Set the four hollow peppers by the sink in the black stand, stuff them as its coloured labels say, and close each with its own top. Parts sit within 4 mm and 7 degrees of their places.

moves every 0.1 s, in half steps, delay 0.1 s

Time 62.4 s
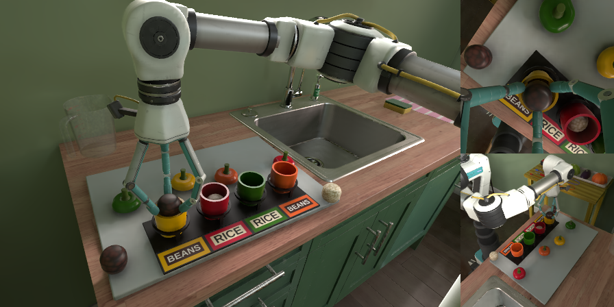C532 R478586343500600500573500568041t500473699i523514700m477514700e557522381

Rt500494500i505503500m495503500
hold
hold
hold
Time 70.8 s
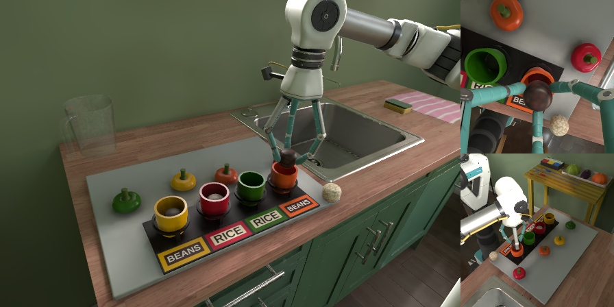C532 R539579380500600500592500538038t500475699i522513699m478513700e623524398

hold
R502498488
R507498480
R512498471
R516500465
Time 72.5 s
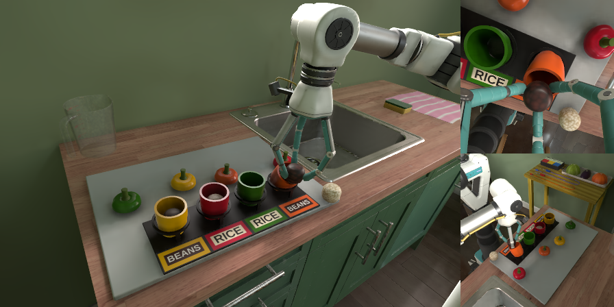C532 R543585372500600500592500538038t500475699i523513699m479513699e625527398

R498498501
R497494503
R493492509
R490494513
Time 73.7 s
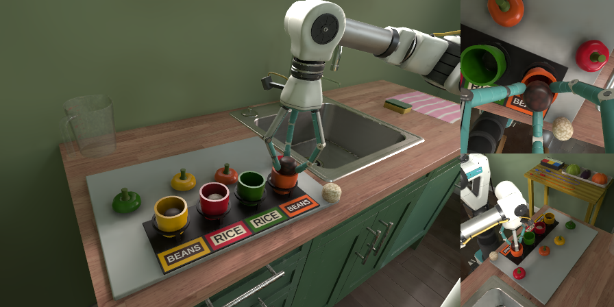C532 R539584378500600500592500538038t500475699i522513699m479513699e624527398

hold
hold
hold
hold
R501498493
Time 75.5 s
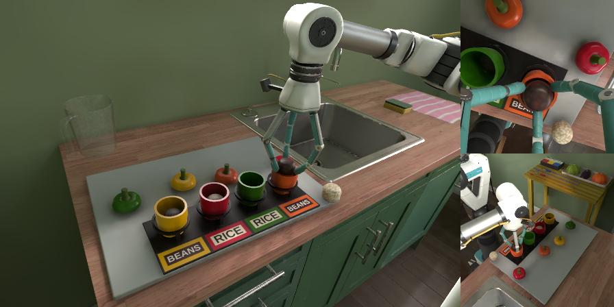C532 R539585379500600500592500538041t500474700i524514700m477514700e624528398

Rt500494500i505503500m495503500
Rt500494500
Rm496502500
hold
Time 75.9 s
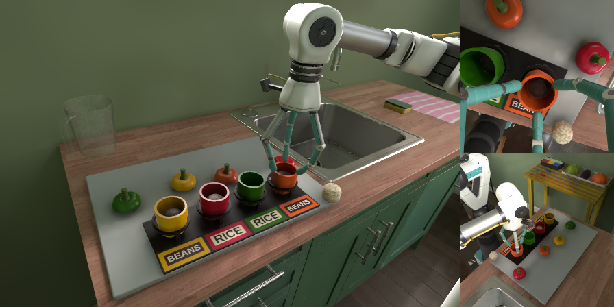C532 R539585379500600500592500538053t500468700i529517700m472517700e624528398

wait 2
R505488496
R517478493500502500500
R545472488500510500500
R575474483500518500500
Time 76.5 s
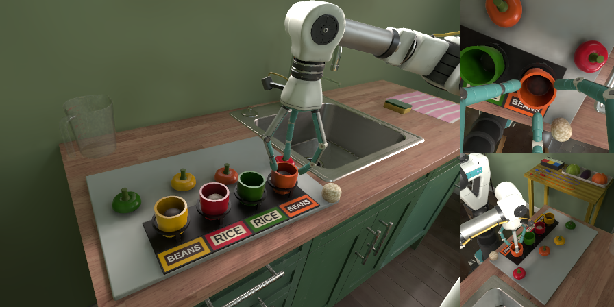C532 R540584379500600500593500538055t500467700i529517700m471517700e624527398

R603484476500528500500e609494476
R620496471500534500500
R616512473500534500500
R602524474499530498500
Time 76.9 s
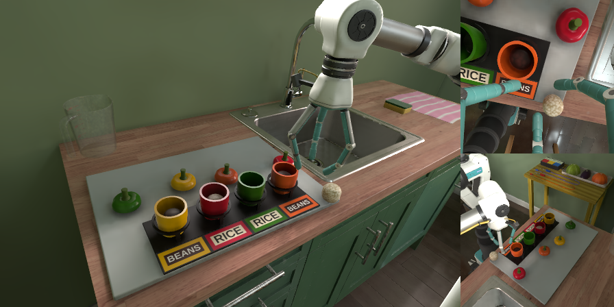C532 R555582376500600500597500524055t500467700i529517700m471517700e638526395

R571530483499522498500
R542532487499514498500
R519522493
hold
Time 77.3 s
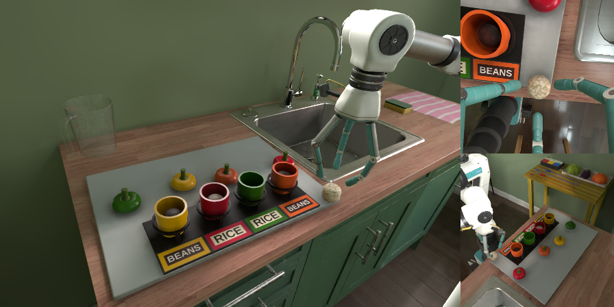C532 R567587374500600500599500513055t500467700i529517700m471517700e651528391

hold
hold
hold
R499510496
R499522496
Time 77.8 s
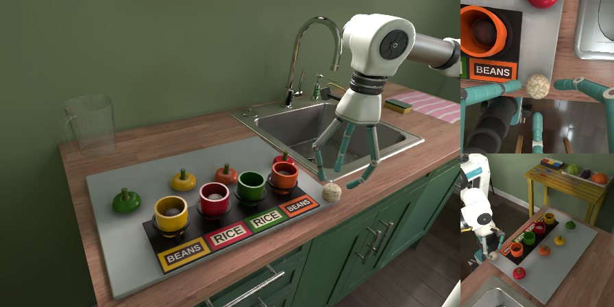C532 R567588373500600500599500512055t500467700i529517700m471517700e652529390

R499540496
R499550498
R499548498
R499538498
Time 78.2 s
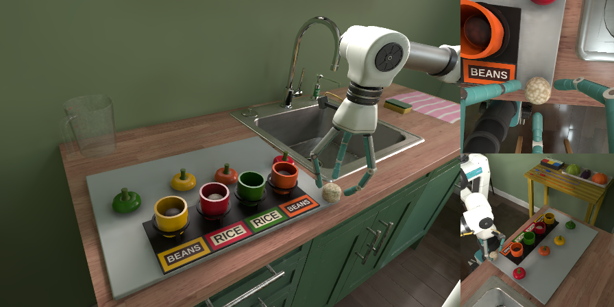C532 R567594373500600500599500512055t500467700i529517700m471517700e653531390

R499524498
hold
hold
hold
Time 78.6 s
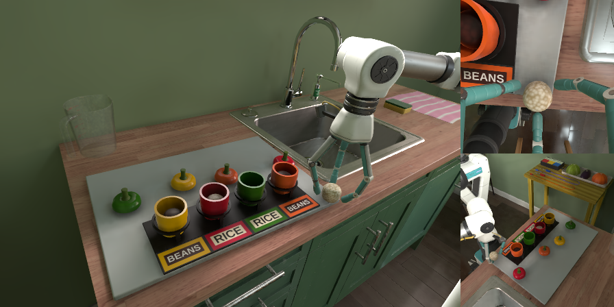C532 R567598373500600500599500512055t500467700i529517700m471517700e653534390

hold
Rt500503500i497498500m503498500
Rt500505500i495497500m505497500
Rt500505500
Rt500505500i495497500m505497500
Rt500505500i495497500m505497500
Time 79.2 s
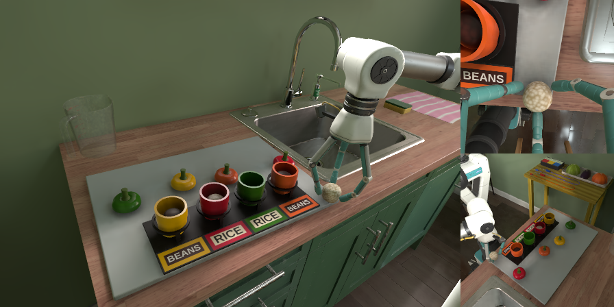C532 R567598373500600500599500512045t500471700i525515700m475515700e653534390

Rt500505500i495497500m505497500
Rt500501499i498499499m502498499
Rt500505498i493496497m508495497
R499496496t500506498i492495497
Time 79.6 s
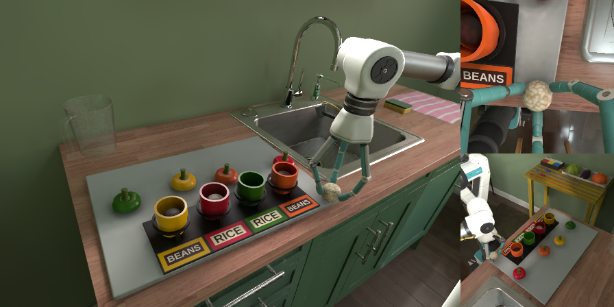C532 R567598374500600500599500512040t500474699i523513700m477513700e653534390

R499482496i493496498
R496464495
R483432496500498500500e485472506
R467408494500494500500t500505499e467456513
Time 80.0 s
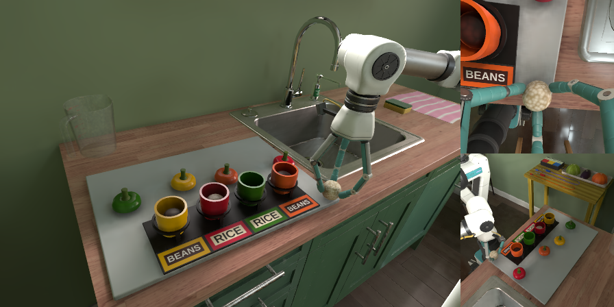C532 R567595373500600500599500512037t500475699i522513699m479512699e653533390

R434398490500488500500
R403406485500484500500
R374430481500482500500
R356454480500480500500
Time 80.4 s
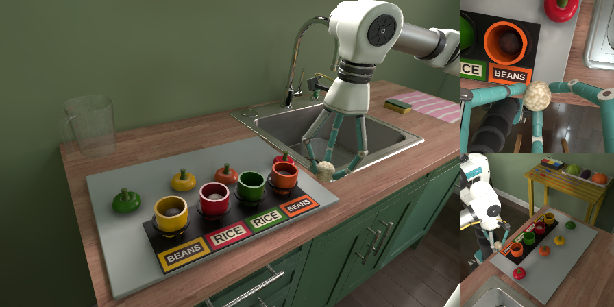C532 R557581372500600500598500518037t500476699i522512699m479512699e643526394

R347474479502480499500
R347486477502480499500
R356494480500482500500
R374502481501484502500e385492499
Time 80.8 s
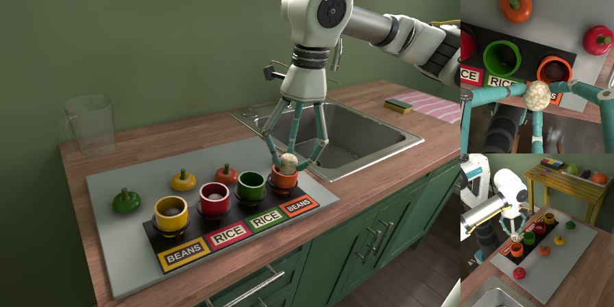C532 R535577370501600500596499528037t500476699i522512699m479512699e618522398

R403510485
R435514489
R465512493501496502500
hold
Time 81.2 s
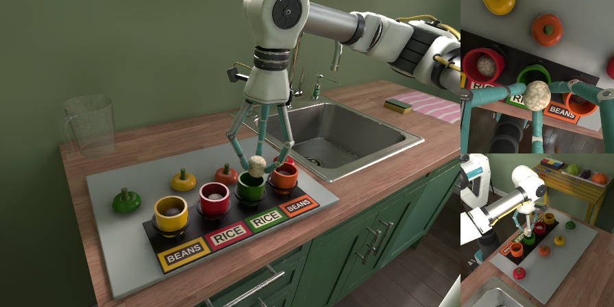C532 R520578368501600500594499534036t500476699i522512699m479512699e602521398

hold
R497500497i493496498m506498498
hold
hold
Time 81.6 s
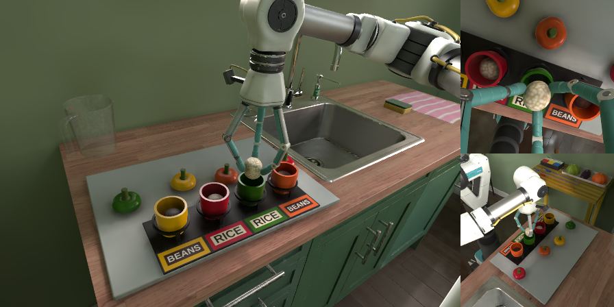C532 R518579368500600500594500535036t500476699i522512699m479512699e600522398

hold
R499506496
R499514496
R499524496
R499530498
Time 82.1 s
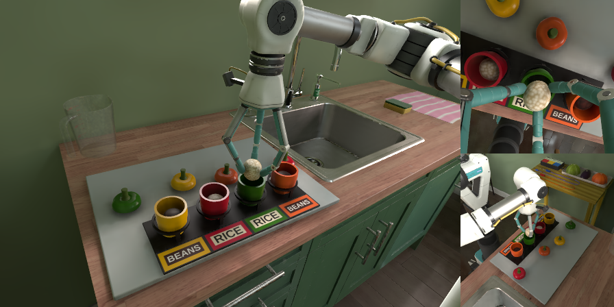C532 R518581368500600500594500535036t500476699i522512699m479513699e600522398

R499528498
R499522498
Ri493497498m506496499
hold
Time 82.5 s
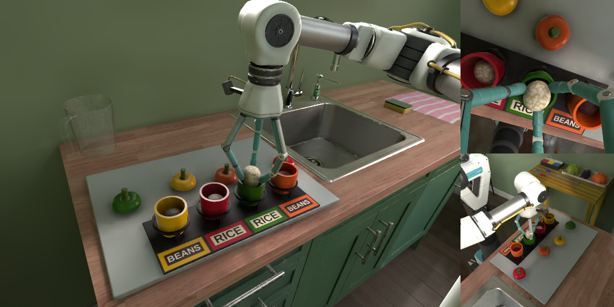C532 R518585368500600500594500535036t500476699i522512699m479513699e600525398

hold
hold
Rt500503499i495498499m505497499
Rt500501500i498499500m502499500
Rt500499500i501500500m499500500
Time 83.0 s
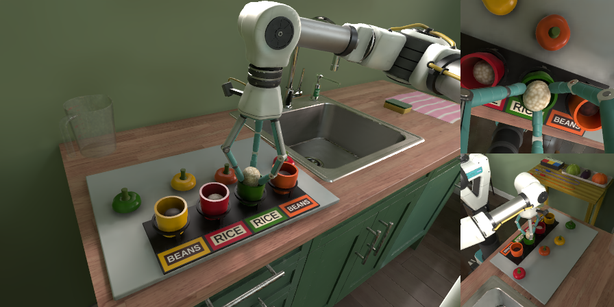C532 R518585368500600500594500535036t500476699i521512699m479512699e600525398

Rt500498500i501500500m499501500
Rt500498500i502501500m498501500
Rt500498500i502501500m498501500
Rt500495500i505503500m495503500
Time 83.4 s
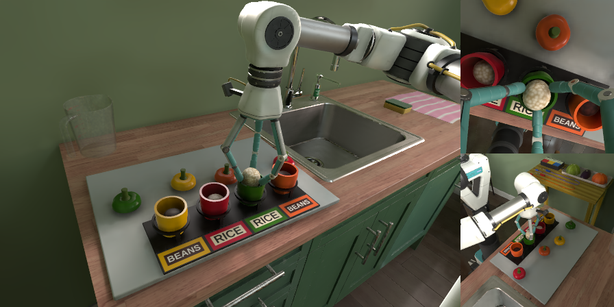C532 R518585368500600500594500535040t500474699i523513699m477513700e600525398

Rt500494500i505503500m495503500
Rt500495500
Rm498501500
Ri501501500
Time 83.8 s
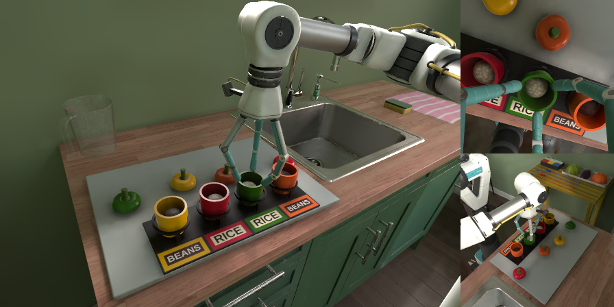C532 R518585368500600500594500535053t500467699i528516699m472516700e600525398

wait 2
R496488501503500501500t500505500i495497500m505497500
R492476507504498505500t500510500i490494500m510494500
R487468520510494513500t500511500i490494500m511494500
R478468532515490522500t500510500i491495500m505497499
R475476545521486530500t500503499i495497498m506497498
